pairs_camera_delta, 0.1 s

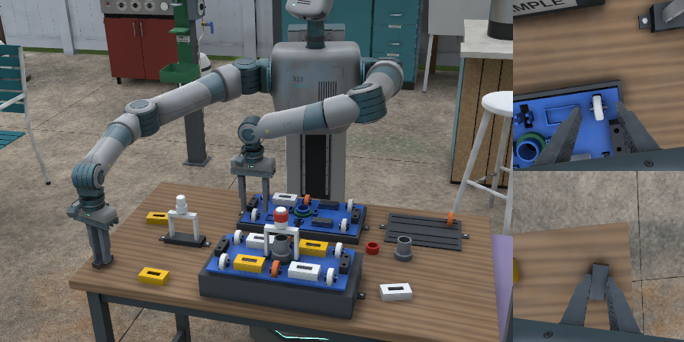R -442 246 1753, 4 90 44, -86 -19 47, 25. L -6 113 1901, 3 90 43, -96 -10 27, 59. Base. Camera 994, -4 -90 -44

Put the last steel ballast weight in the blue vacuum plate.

R: position x=+5 y=-39 z=-20 rotation rx=+0.1 ry=+3.0 rz=+1.9 grip=-25 | L: position x=+6 y=-33 z=-23 rotation rx=+0.2 ry=+3.0 rz=+1.3 | base forward=+0 left=+0 turn_left=+0.0
